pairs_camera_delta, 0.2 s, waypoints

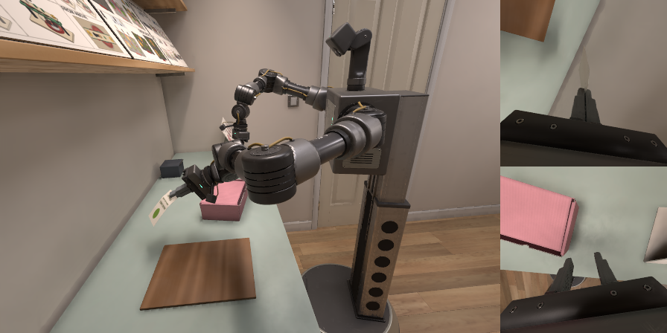R -54 -58 1146, -5 95 30, -36 -30 88, 40. L -252 94 769, -88 44 17, -45 -68 -58, 0. Base. Camera 552, -5 -93 -37

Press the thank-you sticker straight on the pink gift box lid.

R: position x=+0 y=+0 z=+1 rotation rx=-0.1 ry=+0.0 rz=+0.1 | L: position x=+0 y=-1 z=+2 rotation rx=-0.1 ry=-0.1 rz=+0.0 grip=+1 | base forward=+0 left=+0 turn_left=+1.7
